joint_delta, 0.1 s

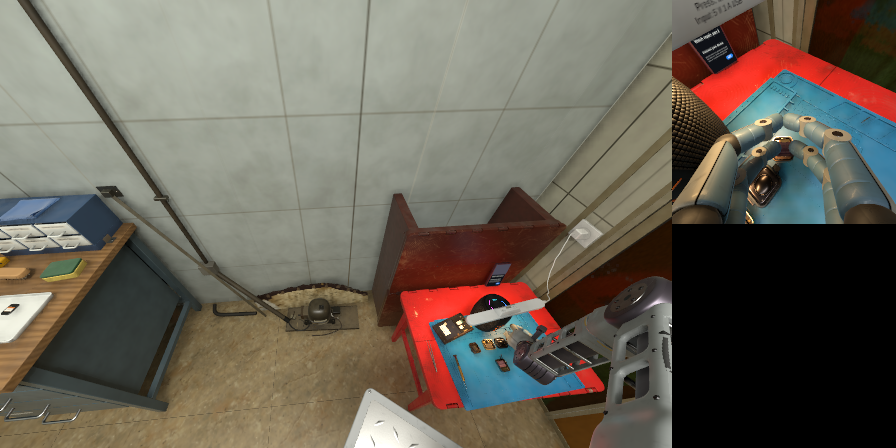R joints 23 94 85 -8 -48 90, 853 -228 62, 73 -19 -66, -25 -97 0, 0, tips 18 -7 146, 18 6 146, -18 13 148, -18 -11 148. Torso joints 491. Base. Camera 239 230 965, 61 35 -71, 50 -87 0

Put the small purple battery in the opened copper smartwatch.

R498512484502503500500t500502499i500497499m500491496r500509496 B500500500
